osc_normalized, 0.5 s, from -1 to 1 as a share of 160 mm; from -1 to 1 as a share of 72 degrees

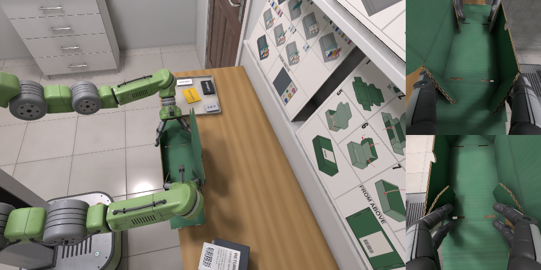R 615 -78 28, 2 54 -84, 100 -4 0, 74, tips 19 -46 147, 18 44 147, -18 46 147, -18 -46 147. L 616 141 26, 2 -71 -70, -100 -2 -1, 126, tips 19 78 146, 18 -82 144, -18 -67 146, -18 63 146. Base. Camera 585 -443 862, 15 57 -81, 98 -20 4

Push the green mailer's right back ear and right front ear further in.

[0.042, 0.126, 0.000, 0.000, 0.000, 0.000, -0.29, -0.001, -0.005, -0.007, 0.000, 0.007, -0.002, 0.000, 0.000, 0.000, 0.000, 0.000, 0.000, 0.000, 0.000, 0.000, 0.000, 0.000, 0.000, -1.00, 0.000, 0.000, 0.000, 0.000, 0.000, 0.000, 0.000, 0.000, 0.000, 0.000, 0.000, 0.000, 0.000, 0.000, 0.000]
